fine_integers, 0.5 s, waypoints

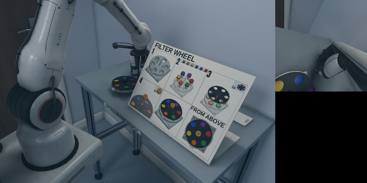R 665 79 882, -1 0 -100, 83 56 -1, 18, tips 21 43 177, 34 84 178, 9 82 178, -14 57 94, -30 56 85. Base. Camera -191 -490 1408, 71 46 -53, 55 -84 0
66516,7946,88162,-14780,-27653,80,1836,2115,4347,17674,3378,8444,17811,918,8183,17801,-1366,5699,9382,-2998,5559,8455,0,0,0

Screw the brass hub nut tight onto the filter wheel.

66500,7939,88188,-14779,-27654,84,128,2215,5140,17526,3274,7856,17674,918,8067,17678,-1363,5697,8859,-2951,5559,8043,-1,-17,-5
